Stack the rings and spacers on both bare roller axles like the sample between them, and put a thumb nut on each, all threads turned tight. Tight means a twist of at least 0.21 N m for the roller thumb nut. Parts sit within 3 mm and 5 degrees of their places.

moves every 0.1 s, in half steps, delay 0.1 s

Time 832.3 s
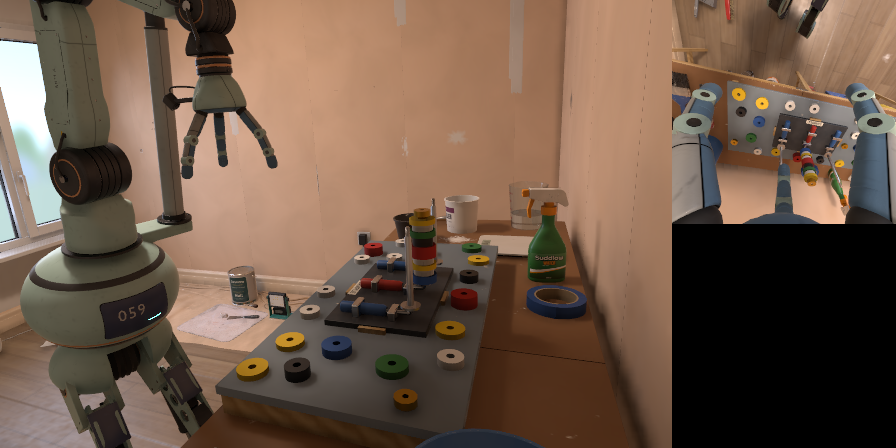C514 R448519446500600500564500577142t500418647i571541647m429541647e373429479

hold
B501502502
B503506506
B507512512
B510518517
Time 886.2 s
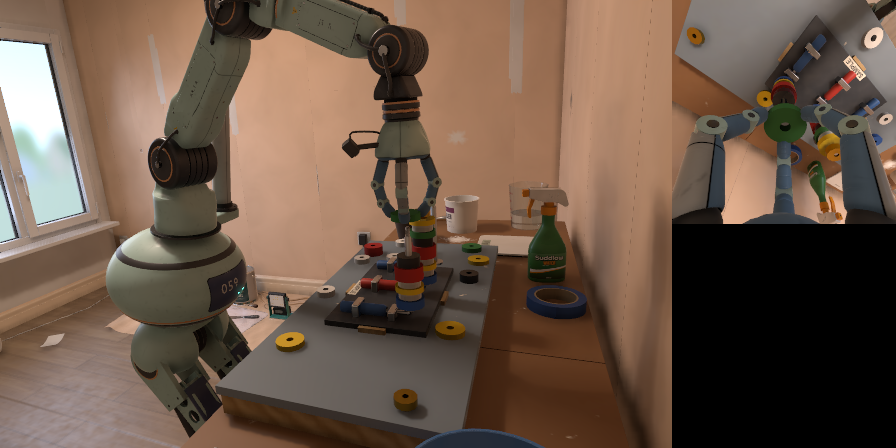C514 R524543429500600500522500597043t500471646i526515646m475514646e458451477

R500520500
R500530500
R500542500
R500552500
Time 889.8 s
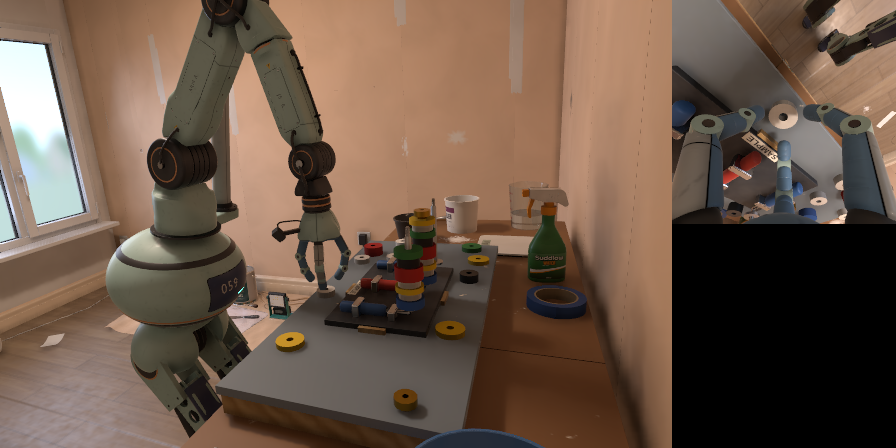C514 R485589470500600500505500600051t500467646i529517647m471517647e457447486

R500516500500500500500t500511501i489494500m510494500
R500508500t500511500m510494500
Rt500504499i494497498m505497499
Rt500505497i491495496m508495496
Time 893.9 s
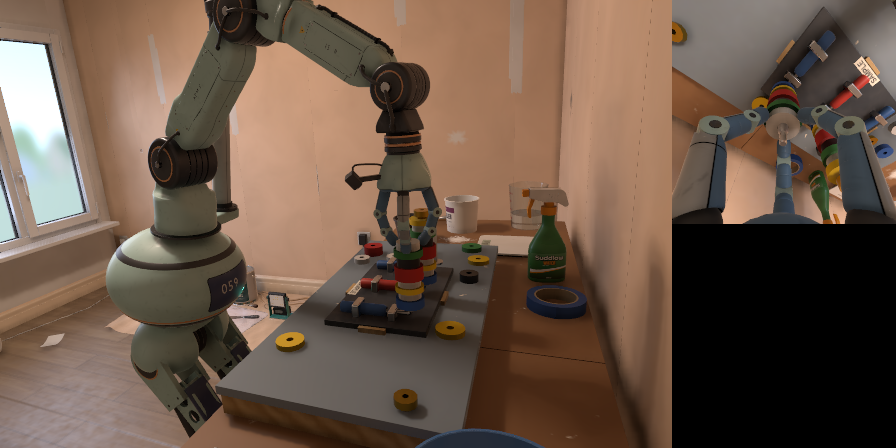C514 R524556429500600500522500598043t500470647i525514646m475515647e462455475

R500498500500498500500t500495500i505503500m495503500
R500480500500486500500t500491500i509505500m492505500
R501460499500472500500
R510442493500454500500
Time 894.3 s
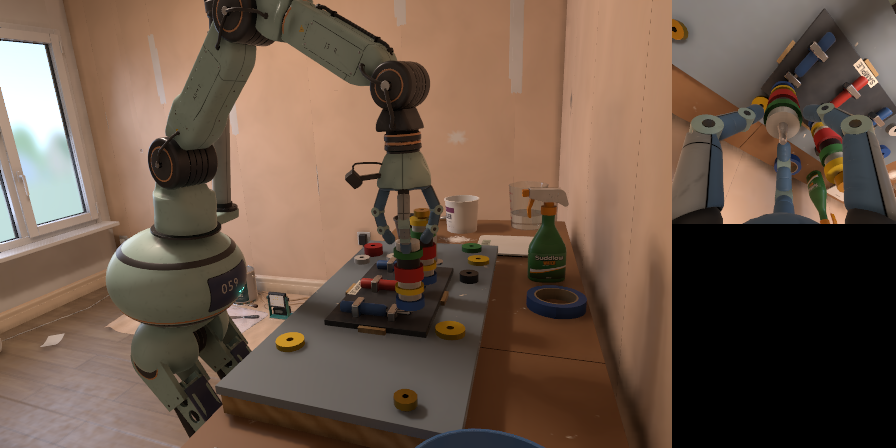C514 R524553429500600500515500599059t500462647i532518646m467519647e461454475

R521436484500438500500
R545456468500430500500
R564484454500430500500
R570510448500436500500
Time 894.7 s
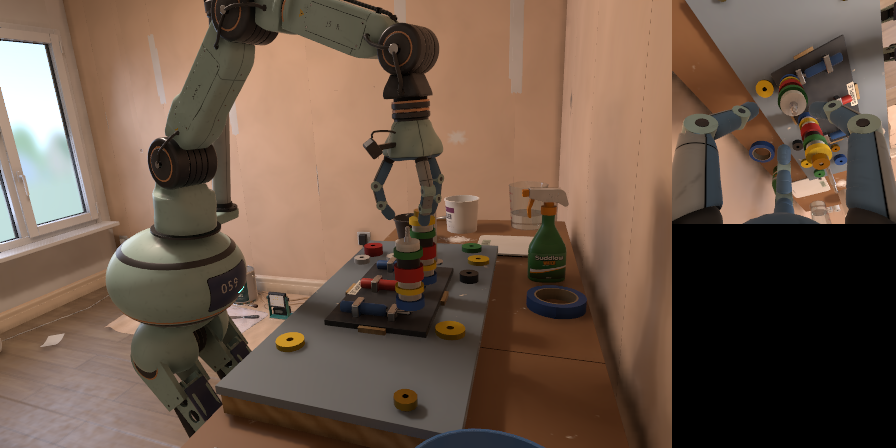C514 R531542424500600500469500595066t500459647i536520646m464521647e465460472

R561530454499448499500
R539560471499468499500
R517584488499486499500
R504596499500496497500
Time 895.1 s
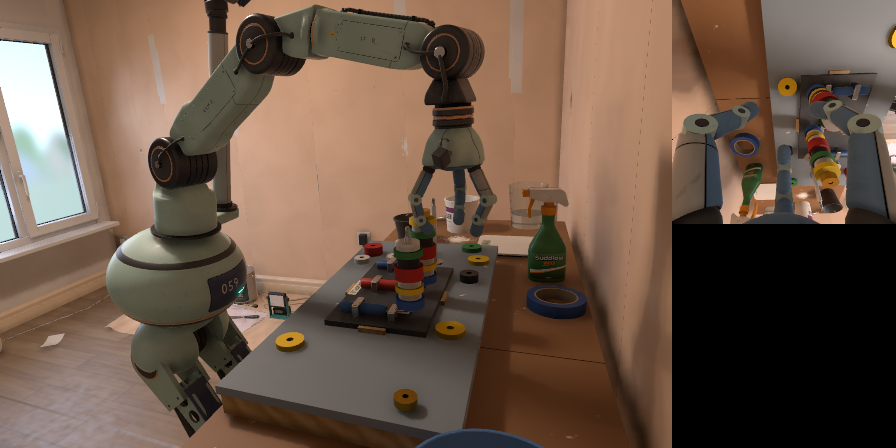C514 R542551416499600500440499580066t500459647i536520646m464521647e474474465

R500602500
R500602500
R499598501
R499578501
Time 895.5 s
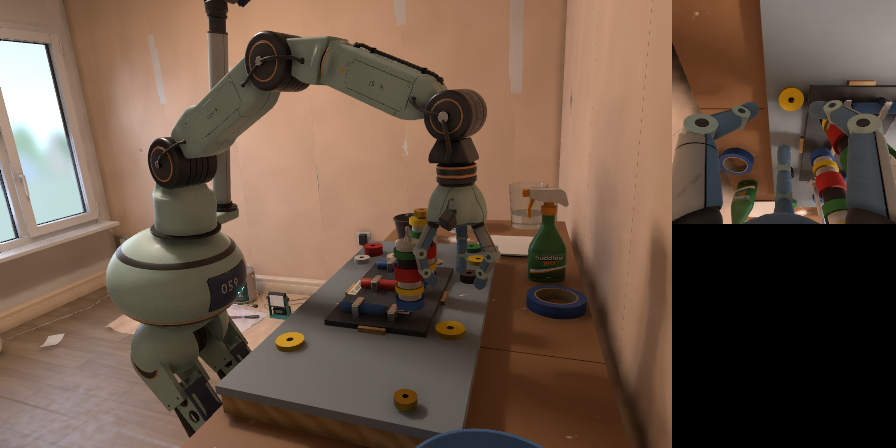C514 R542570416500600501439500579066t500459647i536520646m464521647e476479463

R500554500
R500528500
hold
hold
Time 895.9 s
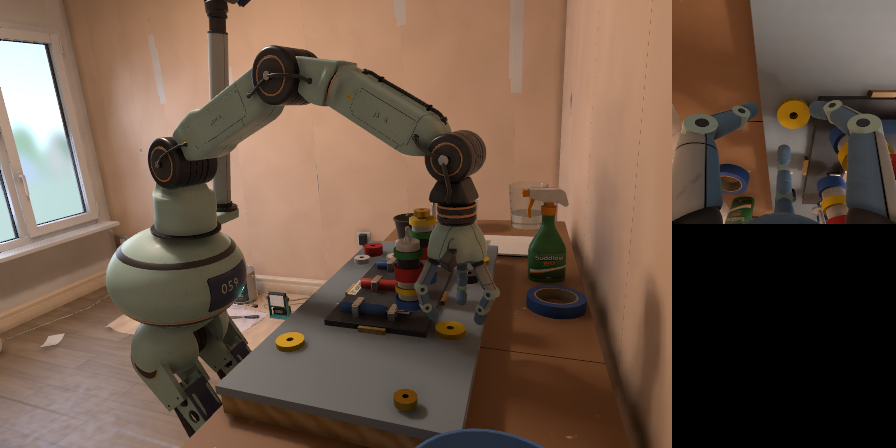C514 R542583416500600500439500580066t500459647i536520646m464521647e478484462

hold
R501522499
R501544499
R501546499
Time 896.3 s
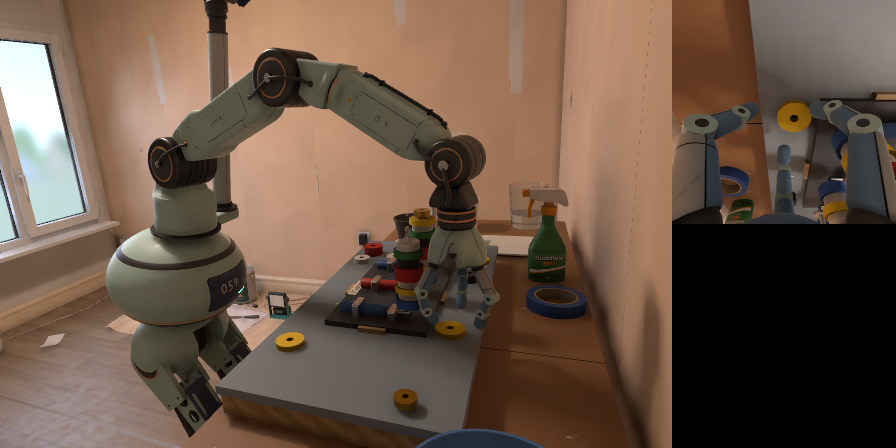C514 R542586416500600500439500580066t500459647i536520646m464521647e479485462

R500532500t500505500i496498500m504497500
R500516500
R500508500t500505500i496498500m504497500
Rt500505500i496498500m505498500
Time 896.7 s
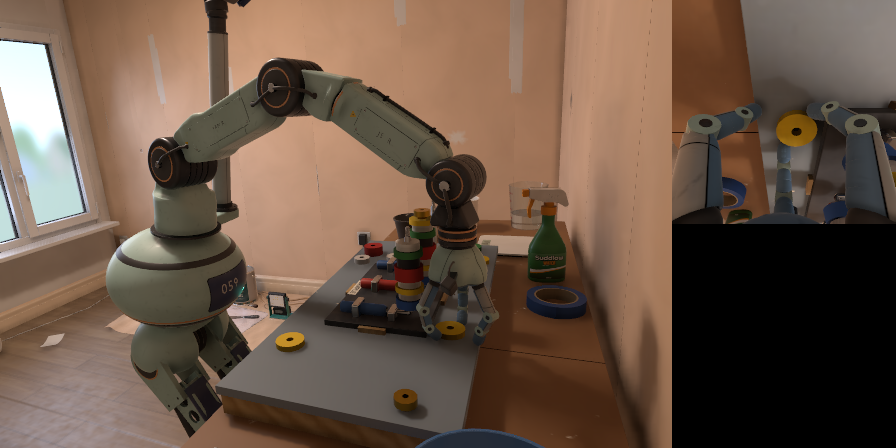C514 R542592416500600500439500580058t500464647i532518646m468518647e480490461

Ri496498500m504498500
Rt500501500i498499500m502499500
Rt500504499i494497499m506497498
R500502500500500500500t500505498i492496498m507496497
